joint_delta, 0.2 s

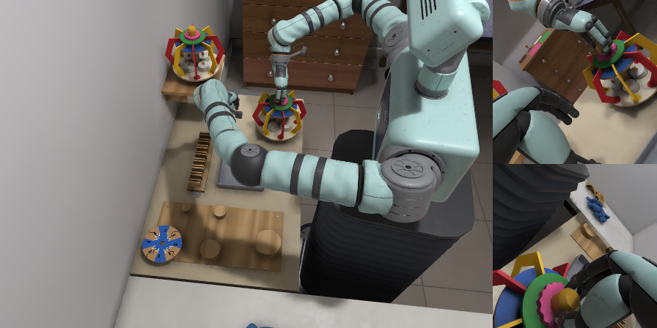R joints 41 77 -51 109 134 -73 -51, 370 -262 172, 0 0 -100, -16 99 0, 20, tips 11 21 104, 18 54 105, 3 52 104. L joints 86 20 -81 63 132 -58 -30, 499 -103 211, -2 -3 -100, 5 100 -3, 61, tips 13 -3 105, 18 -76 105, 3 -76 105. Torso joints 315. Base. Camera 243 674 1082, 15 -56 -81, -97 -25 0

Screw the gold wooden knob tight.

R493504502506491517509485t505515496i499490497m500497499 L500500500500500500500501t500500500i500500500m500500500 B500500500
